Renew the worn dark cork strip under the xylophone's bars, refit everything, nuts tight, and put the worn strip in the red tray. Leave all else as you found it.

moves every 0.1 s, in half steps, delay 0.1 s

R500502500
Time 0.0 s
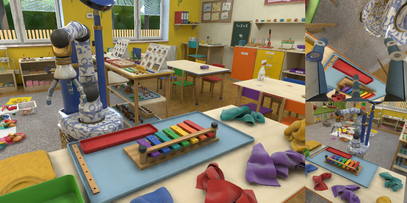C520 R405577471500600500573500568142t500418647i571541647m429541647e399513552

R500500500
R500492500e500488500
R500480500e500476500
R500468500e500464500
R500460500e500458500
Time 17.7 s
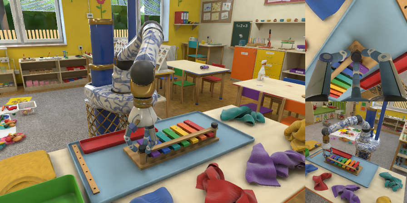C520 R490596404500600500429500571029t500478647i519511647m480512646e495510481

Rt500501500i499499500m502499500
Rt500503498i495497497m504498498
Ri494497497m504497498
R500502500500468500500t500505498i493496497m505497498
R500502500500426500500
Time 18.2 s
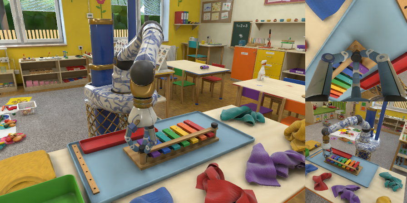C520 R490596404500600500423500564024t500480646i517511647m482510646e494509480

R499502502500400500500m506498498
R499502502500394500500i494495497m507497497
R499500502500392500500t500505498i493495497m508497497
R499502502500394500500
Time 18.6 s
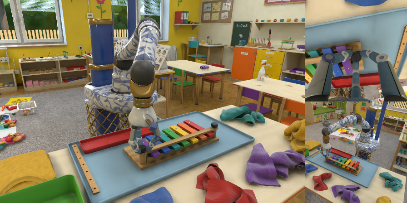C520 R490596404500600500400500493024t500480646i517510647m482509646e490506480

R499502502502392501500t500506498
R497502501502392501500i493495497
R497502501501392498500
R497502501501394498500
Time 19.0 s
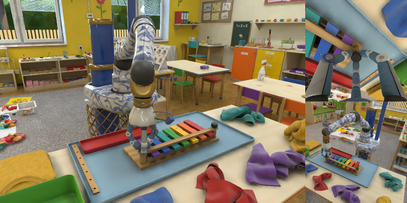C520 R490596404500600500435500424023t500481646i517510647m483510646e485504479

R498502499502394501500
R498502499502394501500
R498502499500392500500e482494500
R498502499500392500500
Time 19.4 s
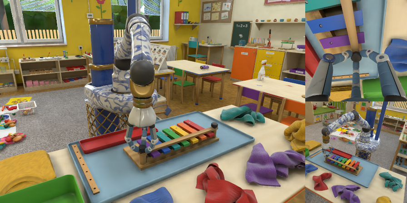C520 R490596404500600500509500400024t500481646i518510647m483510646e480503478

R498502499500392500500
R498502499500392500500
R498502499500392500500
R498502499500394500500
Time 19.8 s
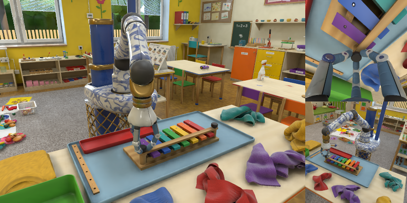C520 R490596404500600500578500437023t500481646i518510647m483510646e475502477

R498502499500392500500
R500502500500394500500
R500502500502394501500
R500502500500392500500
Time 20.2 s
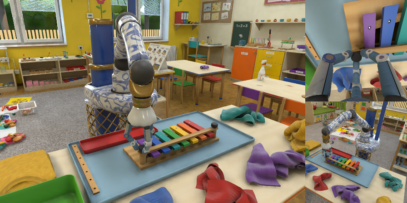C520 R490596404500600500599500511024t500481646i517510647m483510646e470502475

R500502500500392500500
R500502500500392500500
R500502500500394500500
R500502500500392500500
